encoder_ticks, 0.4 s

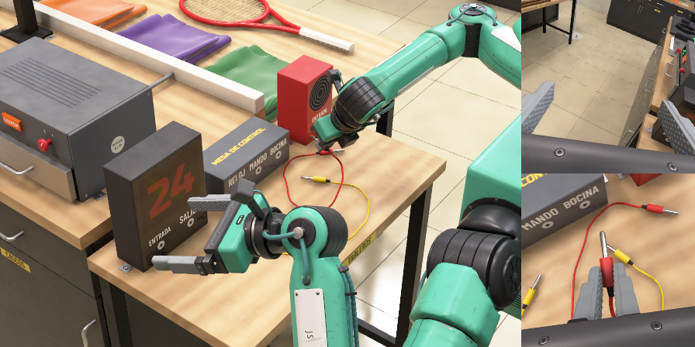R joints 89 30 -92 116 -124 98 103, 583 -104 992, 52 -19 -83, -33 -94 1, 12. L joints -19 66 70 143 59 -85 -137, 407 514 1260, 92 27 -29, 31 -95 9, 110. Torso joints 625. Base. Camera -249 1131 2040, 51 -62 -60, -78 -62 -2
3058,2389,1006,3368,632,3159,3225,12,1830,2804,2842,3671,2723,1082,495,110,625,0,0,2048

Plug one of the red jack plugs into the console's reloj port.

3040,2276,976,3243,593,3020,3083,0,1831,2808,2843,3671,2726,1080,497,110,623,0,0,2048
